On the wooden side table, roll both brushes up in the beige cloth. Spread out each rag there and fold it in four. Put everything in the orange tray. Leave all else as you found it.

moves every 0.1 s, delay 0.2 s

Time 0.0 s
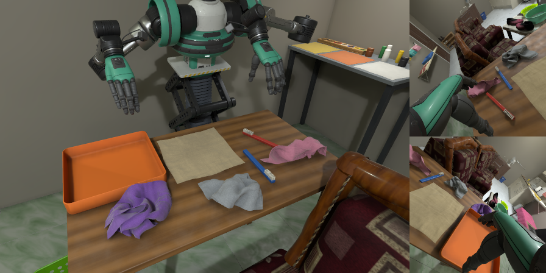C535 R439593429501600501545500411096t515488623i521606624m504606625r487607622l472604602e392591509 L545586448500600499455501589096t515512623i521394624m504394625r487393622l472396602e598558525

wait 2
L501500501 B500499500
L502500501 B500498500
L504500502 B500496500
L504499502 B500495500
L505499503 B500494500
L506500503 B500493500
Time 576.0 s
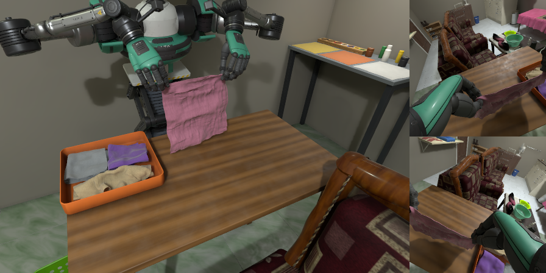C535 R468576423526593524545510411000t514542626i522550625m504551626r487547622l473549610e360549442 L513577446466594493455490589000t516456622i521443625m504443624r487447622l472445609e568558535

hold
hold
hold
hold
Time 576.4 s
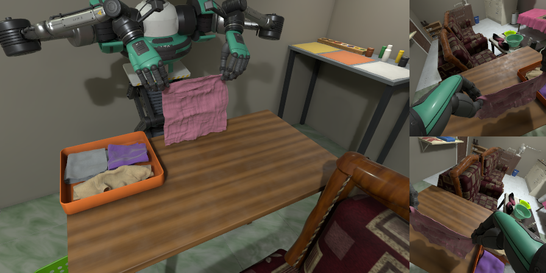C535 R468576423526593524545510411000t514542626i522550625m504551626r487547622l473549610e360549442 L513577446466594493455490589000t516456622i521443625m504443624r487447622l472445609e568558535

hold
R499499500
hold
hold
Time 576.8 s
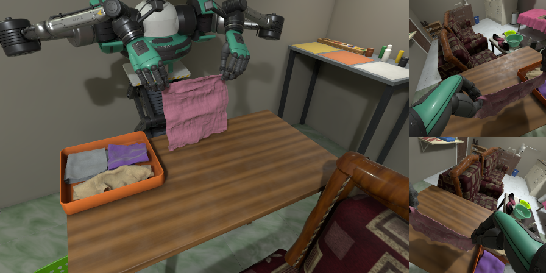C535 R468576423526593524545510411000t514542626i522550625m504551626r487547622l473549610e360549442 L513577446466594493455490589000t516456622i521443625m504443624r487447622l472445609e568558535

hold
hold
hold
hold
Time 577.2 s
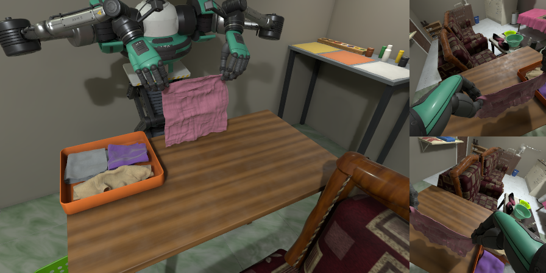C535 R468576423526593524545510411000t514542626i522550625m504551626r487547622l473549610e360549443 L513577446466594493455490589000t516456622i521443625m504443624r487447622l472445609e568558535

hold
hold
hold
hold
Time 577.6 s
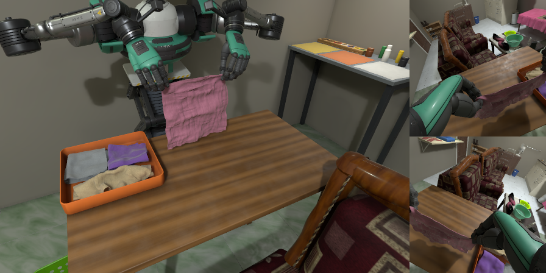C535 R468576423526593524545510411000t514542626i522550625m504551626r487547622l473549610e360549443 L513577446466594493455490589000t516456622i521443625m504443624r487447622l472445609e568558535

hold
hold
hold
hold
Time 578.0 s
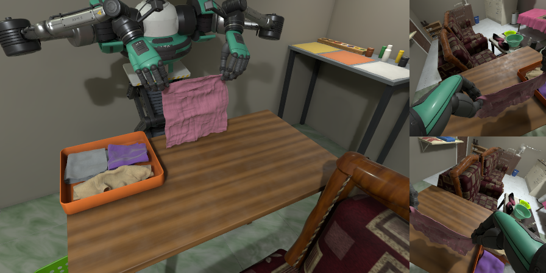C535 R468576423526593524545510411000t514542626i522550625m504551626r487547622l473549610e360549443 L513577446466594493455490589000t516456622i521443625m504443624r487447622l472445609e568558535

hold
hold
hold
hold
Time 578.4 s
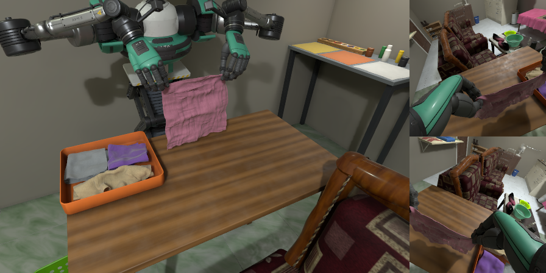C535 R468576423526593524545510411000t514542626i522550625m504551626r487547622l473549610e360549443 L513577446466594493455490589000t516456622i521443625m504443624r487447622l472445609e568558535

hold
hold
hold
hold
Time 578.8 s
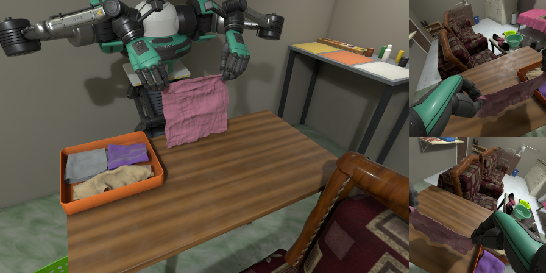C535 R468576423526593524545510411000t514542626i522550625m504551626r487547622l473549610e360549443 L513577446466594493455490589000t516456622i521443625m504443624r487447622l472445609e568558535

hold
hold
R501504498 L501504499
R502509496500500501500 L501509497500499501500
R504514494 L503514494
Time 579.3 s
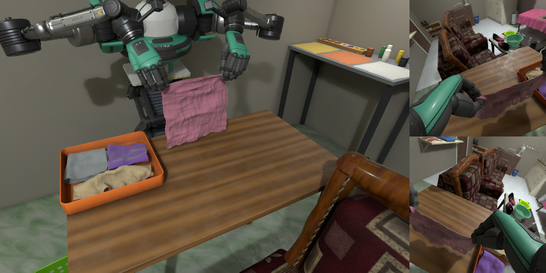C535 R468576423526593524545510411000t514542626i522550625m504551626r487547622l473549610e360549442 L513577446466594493455490589000t516456622i521443625m504443624r487447622l472445609e568558535

R505515492 L504516492
R506516489501500500500 L505517489
R507517486501500501500 L506517487501500500500
R508519483501500501500 L508518483502500500500
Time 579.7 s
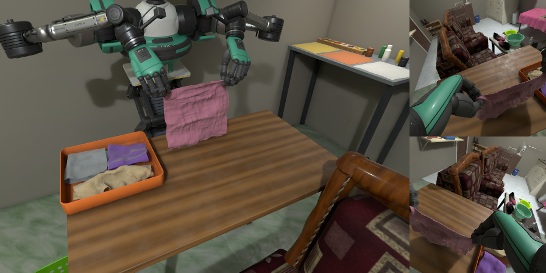C535 R469582421525594524545511411000t514542626i522550625m504551626r487547622l473549610e362551441 L514583443465593493455489588000t516456622i521443625m504443624r487447622l472445609e568561535

R509520480501500502500 L510520481502500500500
R510520480 L511520479502500500500
R510519480501500501500 L510519480
R509518482500500501500 L509518482e496503491
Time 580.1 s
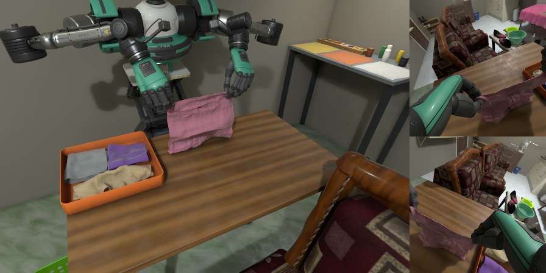C535 R473589413523594526545513412000t514542626i522550625m504551627r487547622l473549610e367553439 L517591436465593496455487588000t516456622i521443625m504443624r487447622l472445609e566564531

R508517483 L509517484500500500500
R508516484 L509516484
R508517485e511503496 L508516485500500499500
R508516485 L508515485
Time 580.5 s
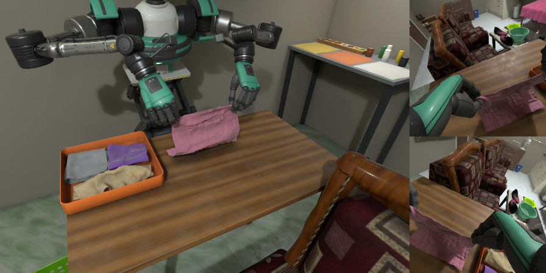C535 R477597406522594527545514412000t514542626i522550625m504551627r487547622l473549610e372556437 L521598429465593498455485588000t516456622i521443625m504443624r487447622l472445609e565566527

R507515485499500501500 L507515486
R506516486 L507516486
R507517487 L507517487500500499500
R507518487499500501500 L507518487500500498500
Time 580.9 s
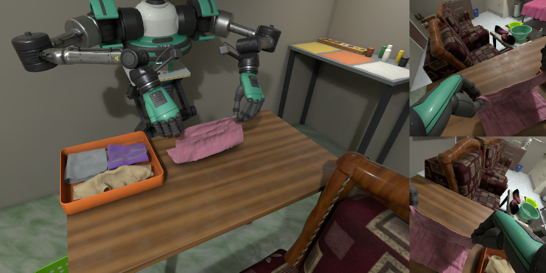C535 R479603401522594526545514412000t514542626i522550625m504551627r487547622l473549610e375557435 L524604423465594498455485588000t516456622i521443625m504443624r487447622l472445609e563567525

R506519487497500501500 L506519487499500497500
R505518489496500501500 L505518489499500497500
R504516492496500501500 L504516492498500497500
R503508495 L503509496
